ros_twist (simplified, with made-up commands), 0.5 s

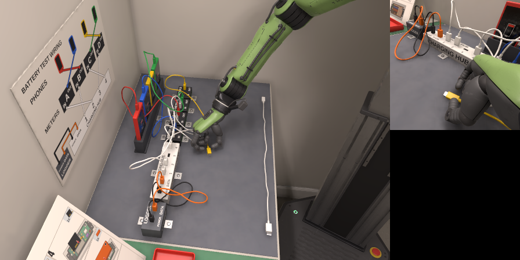R 242 -503 6, 31 30 -90, 74 -67 3, 11, tips 17 28 106, 18 64 107, 6 43 75, -10 40 66. Base. Camera 838 -174 824, -58 -37 -73, -54 84 0

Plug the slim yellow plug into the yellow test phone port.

twist: {linear: {x: -0.002, y: 0.000, z: -0.010}, angular: {x: 0.04, y: 0.05, z: -0.15}}
gripper: {position: 0.011}
thumb: {thumb_x: 0.000, thumb_y: 0.005, thumb_z: -0.001}
index: {index_x: 0.000, index_y: 0.000, index_z: 0.000}
middle: {middle_x: 0.000, middle_y: 0.000, middle_z: 0.000}
ring: {ring_x: 0.000, ring_y: 0.000, ring_z: 0.000}
cmd_vel: {linear: {x: 0.000, y: 0.000}, angular: {z: 0.000}}
